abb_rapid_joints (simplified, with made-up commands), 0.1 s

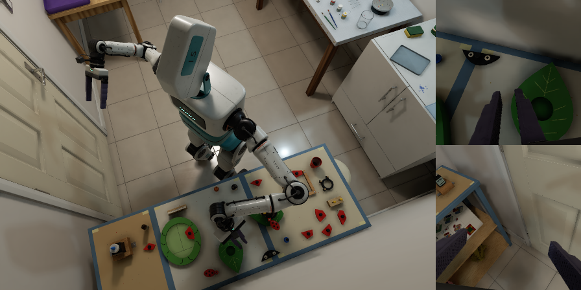R joints -27 54 68 125 -83 89 11, 368 -429 233, 68 34 -65, 12 -93 -36, 128. L joints 67 80 -74 119 56 -105 -57, 376 510 83, 4 54 -84, 100 -5 1, 21. Torso joints 382. Base. Camera 458 495 1339, -26 -28 -92, -67 74 -3
T_ROB_R: MoveAbsJ [-27.5,53.6,68.5,125.3,-82.7,88.9,10.8], v10, fine, tool0;
T_ROB_R: g_MoveTo 128.0;
T_ROB_L: MoveAbsJ [66.6,79.6,-73.6,118.9,55.6,-104.9,-56.8], v10, fine, tool0;
T_ROB_L: g_MoveTo 21.2;
Set_torso [382.3];
Set_base [0.0,0.0,0.0];

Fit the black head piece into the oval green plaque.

T_ROB_R: MoveAbsJ [-27.5,53.6,68.5,125.3,-82.7,88.9,10.9], v10, fine, tool0;
T_ROB_L: MoveAbsJ [65.8,86.7,-72.0,114.9,60.9,-100.7,-58.6], v400, fine, tool0;
Set_base [-0.1,0.0,0.0];
